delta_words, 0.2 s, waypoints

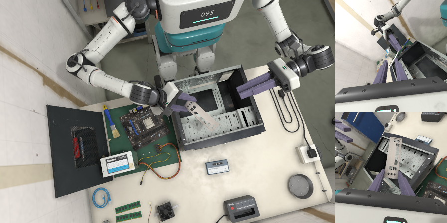R 81 794 215, 68 73 7, -57 58 -58, 47. L 266 683 230, -86 41 -31, -2 57 82, 25. Base. Camera 1802, -1 97 22, 100 1 0

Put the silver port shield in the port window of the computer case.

R right 12 up 5 away 23 tipaway 3 cw 1 tipright 2 close 10 L right 2 down 7 near 6 tipnear 5 cw 2 tipright 6 B500500500
